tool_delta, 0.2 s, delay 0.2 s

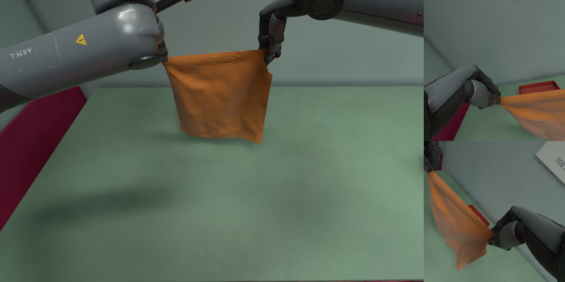R 128 211 455, -1 100 4, -27 -4 96, 0, tips 16 40 124, 24 51 125, 6 49 126, -13 48 121. L -116 207 453, 13 95 29, 42 22 -88, 0, tips 17 -39 125, 24 -53 125, 6 -48 126, -13 -48 121. Base. Head 0 49. Camera 534, 0 75 66, 100 0 0

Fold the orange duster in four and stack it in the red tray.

R496518524511499504500t503522491i499486494m500492496r499500500 L503488524484498503500t502478491i499511496m500507496r500500500 B500500500
